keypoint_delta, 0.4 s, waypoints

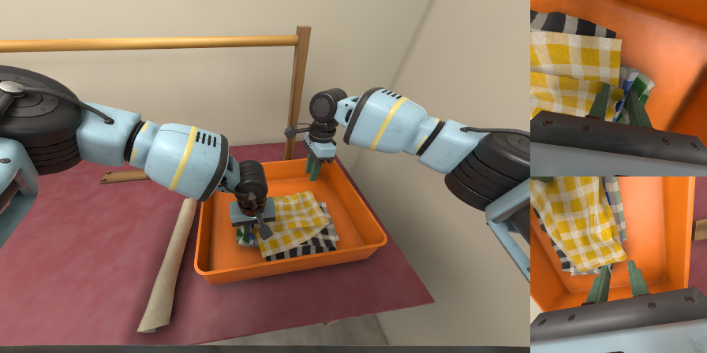R 145 385 402, -4 99 -11, -15 10 98, 29. L -31 480 257, 1 100 -1, -99 0 -15, 29. Base. Head 0 45. Camera 1317, 0 70 71, 100 0 0

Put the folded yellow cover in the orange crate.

R500500500 L503500500509500502487501498
